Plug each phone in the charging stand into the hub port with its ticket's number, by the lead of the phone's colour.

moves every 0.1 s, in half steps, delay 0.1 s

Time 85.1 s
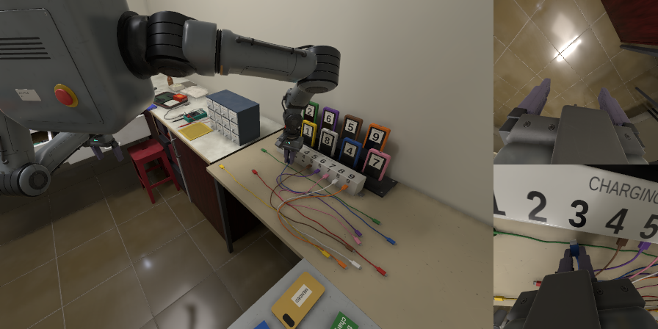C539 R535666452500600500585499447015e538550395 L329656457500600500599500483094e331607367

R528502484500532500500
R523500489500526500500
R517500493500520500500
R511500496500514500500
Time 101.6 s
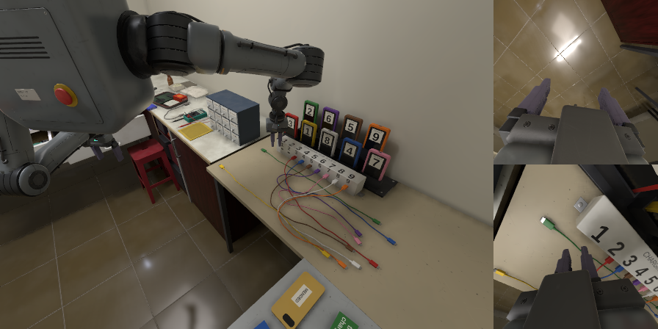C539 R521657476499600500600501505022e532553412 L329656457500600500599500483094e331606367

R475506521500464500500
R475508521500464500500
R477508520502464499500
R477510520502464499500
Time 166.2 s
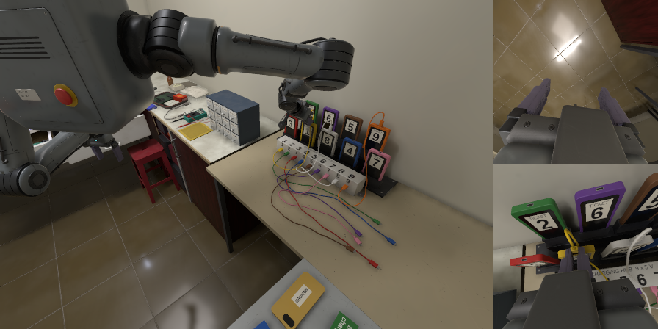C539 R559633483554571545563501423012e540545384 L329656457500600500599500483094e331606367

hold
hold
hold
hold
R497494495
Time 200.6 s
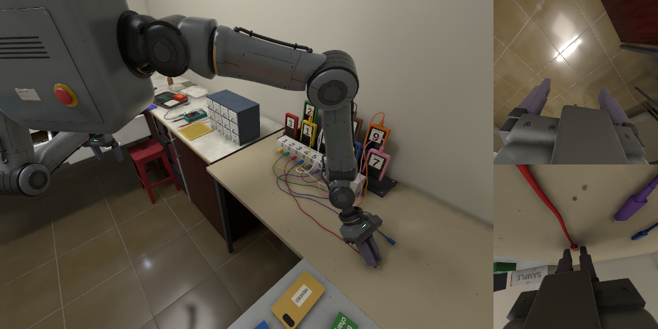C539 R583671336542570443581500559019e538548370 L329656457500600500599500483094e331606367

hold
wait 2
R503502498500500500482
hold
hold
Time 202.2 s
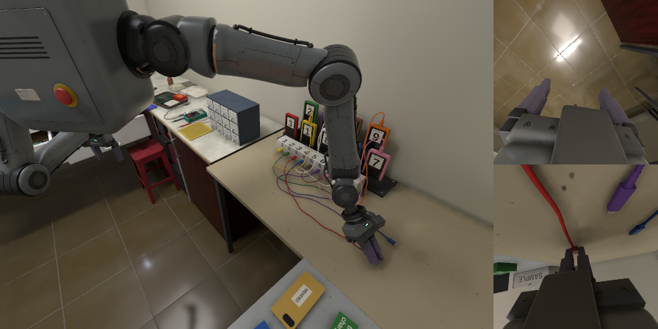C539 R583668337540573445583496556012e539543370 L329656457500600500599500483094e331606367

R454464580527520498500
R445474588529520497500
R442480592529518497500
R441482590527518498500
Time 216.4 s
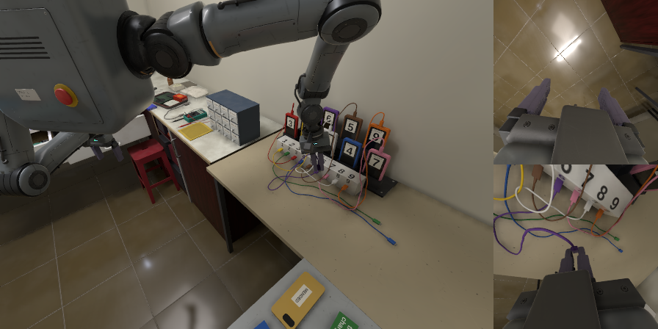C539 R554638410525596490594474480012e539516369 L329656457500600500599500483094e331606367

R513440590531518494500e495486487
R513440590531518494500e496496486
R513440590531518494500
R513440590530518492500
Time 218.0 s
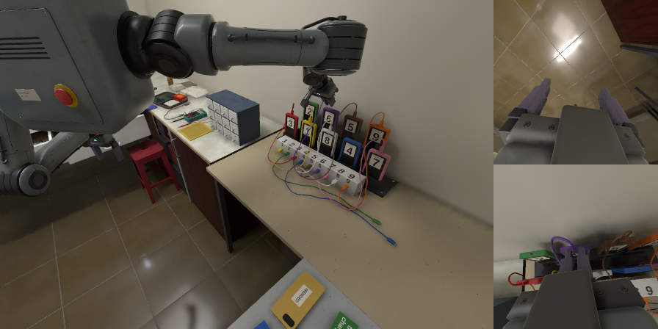C539 R579610481553572544565499424012e541535377 L329656457500600500599500483094e330607367

R511512510
R504508502
hold
hold
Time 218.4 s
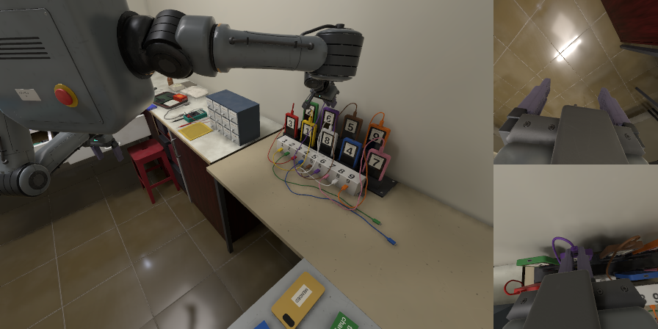C539 R582612483554571545564500424012e541538379 L329656457500600500599500483094e330607367

hold
R498508501500502500500
R497514502
R497516502
R498514501
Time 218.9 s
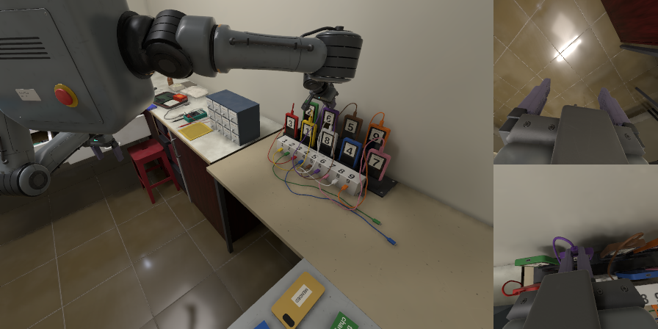C539 R581614483554571545564500423012e541539379 L329656457500600500599500483094e331607367

R497516499
R496516498499500503500
R495514496
hold
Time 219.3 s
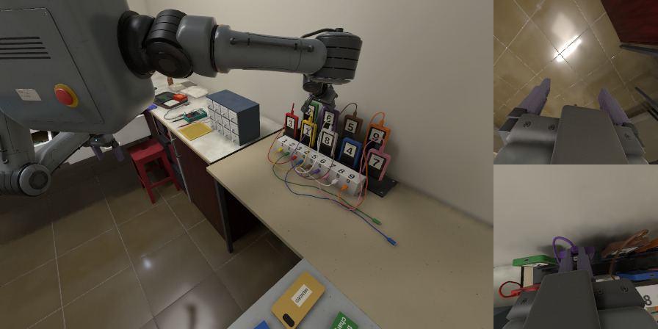C539 R581616483554571545564500423012e540540380 L329656457500600500599500483094e330607367

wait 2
R492526493493498504500
R488538488491498505500
R486544487491498508500
R485546486489498509500
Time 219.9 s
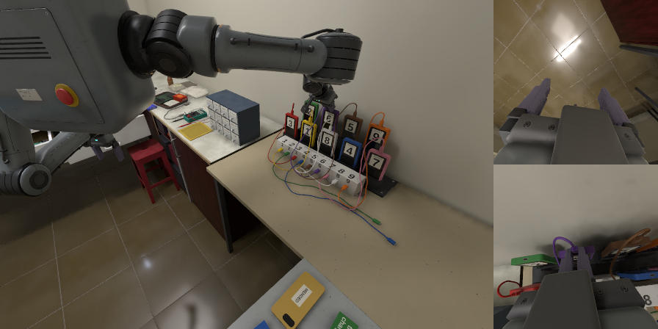C539 R581617483554571545564500423012e540540380 L330656458500600500599500483094e331607367

R482546485
R485542486
R492522493495500503500
R499502498502500499500
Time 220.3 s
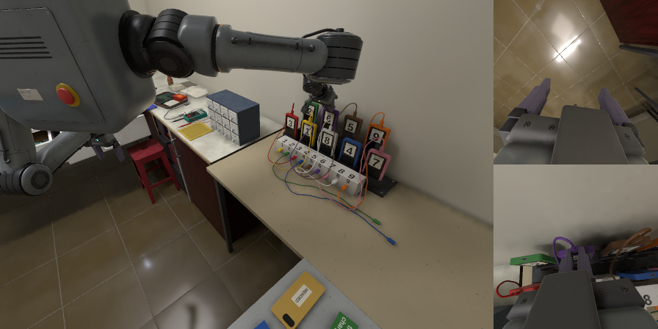C539 R581617483554572545564500423012e540541380 L330656458500600500599500483094e331606367

R503498501
R504498502
hold
R500498500502502499500
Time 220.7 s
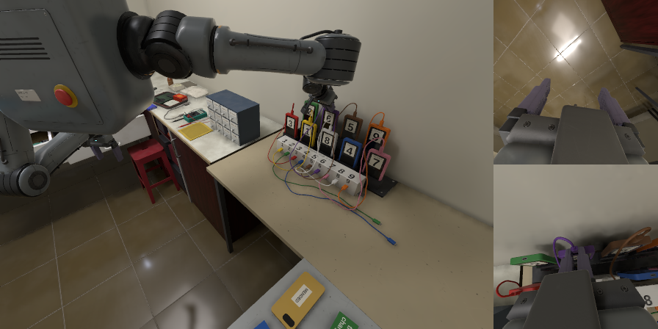C539 R581617483554571545564500423012e540541380 L329656457500600500599500483094e330607367

R500498500
hold
R501498502500500500510
R501498502500500500507
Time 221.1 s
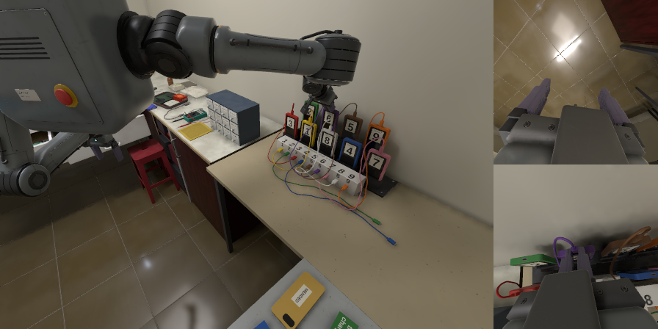C539 R581617483555571545563500423012e540541380 L329656457500600500599500483094e330607367

hold
hold
hold
hold
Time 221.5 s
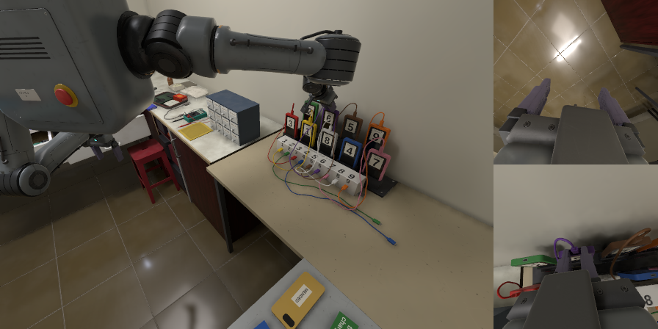C539 R581617484554571545563500423019e540541380 L329656457500600500599500483094e330607367

hold
hold
R494492494
R486480485500498500500
R479468468496496500500
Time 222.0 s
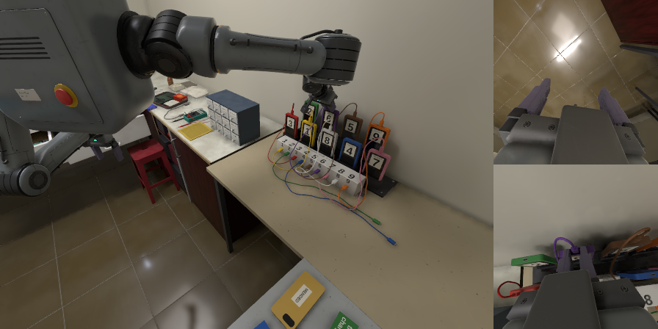C539 R581616483554571545563500423019e540540380 L329656457500600500599500483094e330607367

R474464448489494502500
R476476426481488504500
R482494409473482504500
R491510406468478505500
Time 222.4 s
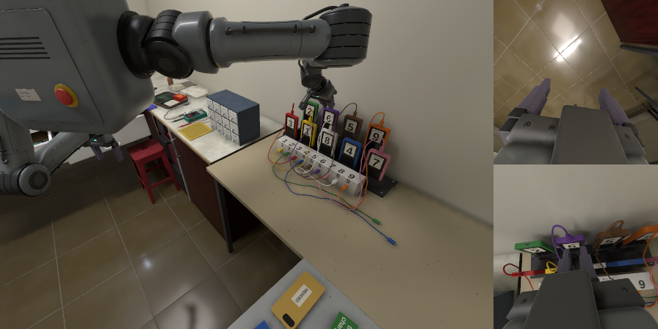C539 R575610472551575542568495426019e540527373 L329656457500600500599500483094e331607367

R496520410468478505500
R500524412468480505500
R500524412468480505500
R500522412469480506500
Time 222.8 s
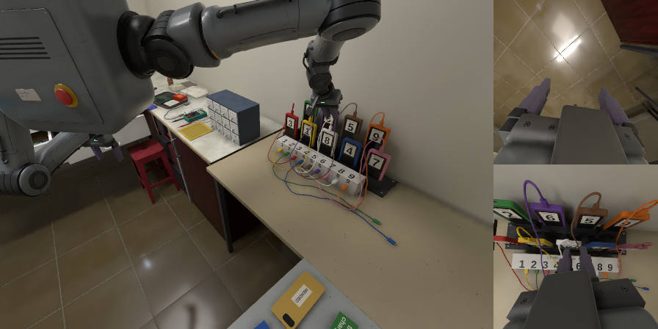C539 R574613452543585531579482441019e538514367 L329656457500600500599500483094e331607367

R500522412469480506500
R501522411468480505500
R500522412468480505500
R499522410468480505500
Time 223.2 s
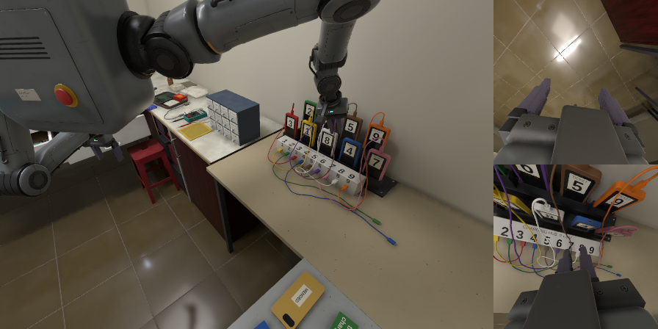C539 R573618433535592516587474459019e536507365 L329656457500600500599500483094e331607367

R502522413468478505500
R505526414468480505500
R510526418470480504500
R515530422468480505500
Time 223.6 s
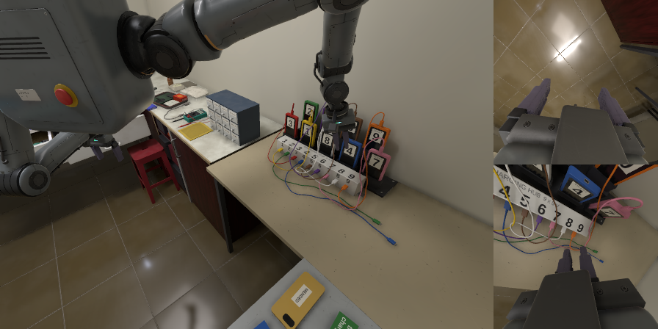C539 R573623413530595498593470481019e535503366 L329656457500600500599500483094e331607367

R522536427468480505500
R528542433468480505500
R533546437468480505500
R537550441470480504500
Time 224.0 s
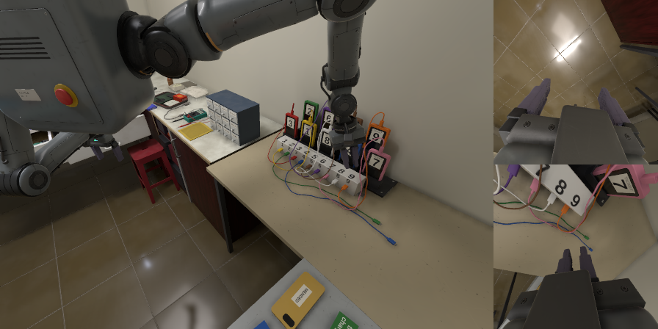C539 R578631397528594480596472503019e537508369 L329656457500600500599500483094e331607367

R538552443470480504500
R538552443470480504500
R540550442470478504500
R541550444468478505500
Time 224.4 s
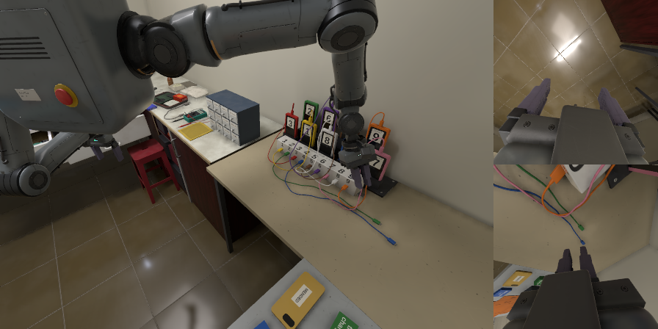C539 R586642384529588463595479523019e540522372 L329656457500600500599500483094e330607367

R539552445469480502500
R539552447470480501500
R536548451471480503500
R530538460476484502500
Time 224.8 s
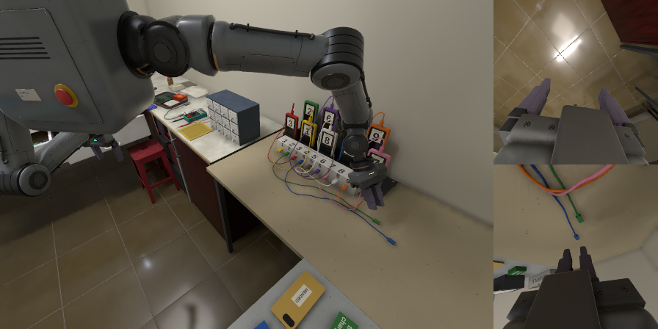C539 R594653371533579448590490542019e540541373 L329656457500600500599500483094e330607367

R524530470482488501500
R517522481488492500500
R510514489493494500500
R506506494496496500500
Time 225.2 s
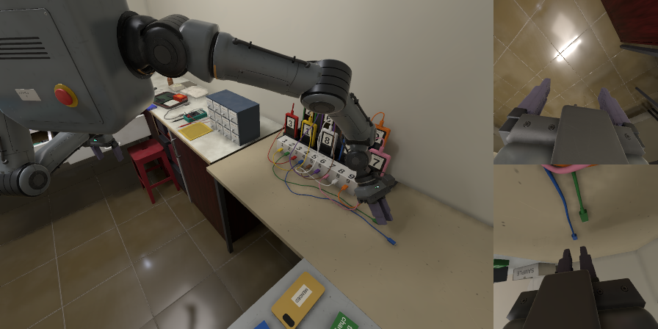C539 R599661364536572440586499551019e537554375 L329656457500600500599500483094e330607367

hold
hold
hold
R502504496
R505510493
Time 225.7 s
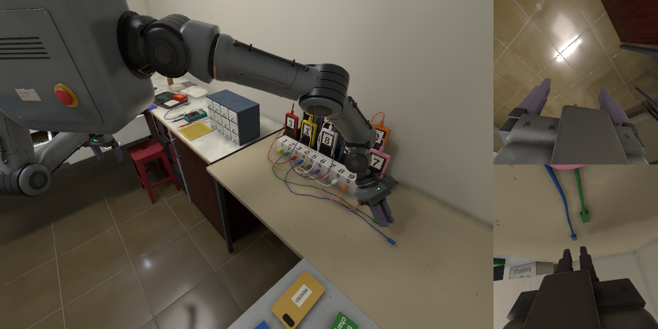C539 R600661363537571439585500552019e537556376 L329656457500600500599500483094e330607367

R509520483502502499500
R513526479
R514530476
R514532476
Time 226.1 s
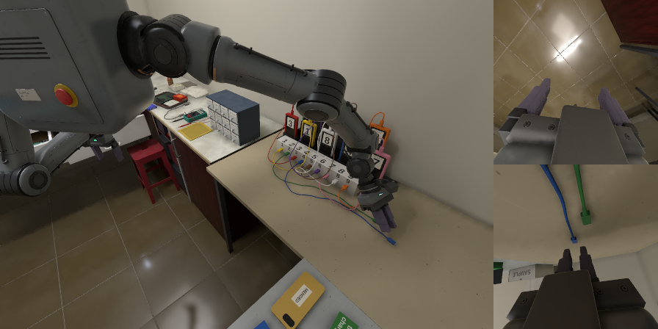C539 R602665359537571439586500551019e535559376 L329656457500600500599500483094e330607367

R513528479
R511520482
R507512489
R506508494
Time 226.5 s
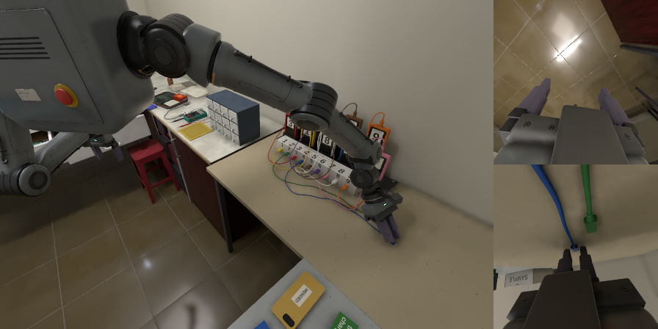C539 R605671354536571440586500551019e533567378 L329656457500600500599500483094e330607367

hold
hold
R500502500500502500482
hold
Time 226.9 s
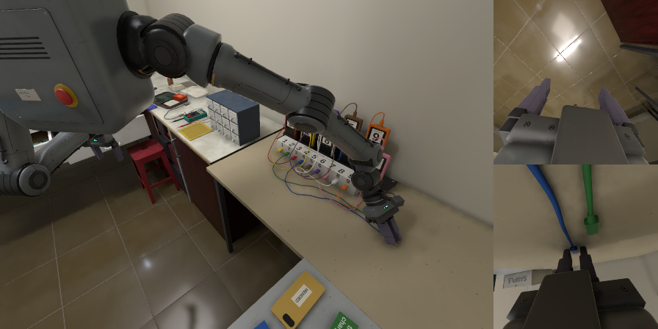C539 R605672354537571440586500552019e532568379 L329656457500600500599500483094e330607367

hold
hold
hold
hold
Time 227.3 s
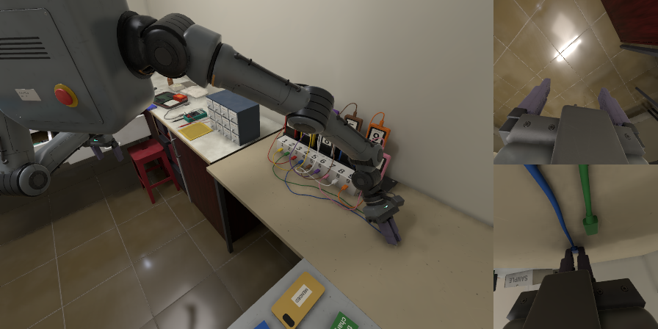C539 R605672354536571439586500551012e532569379 L329656457500600500599500483094e330607367

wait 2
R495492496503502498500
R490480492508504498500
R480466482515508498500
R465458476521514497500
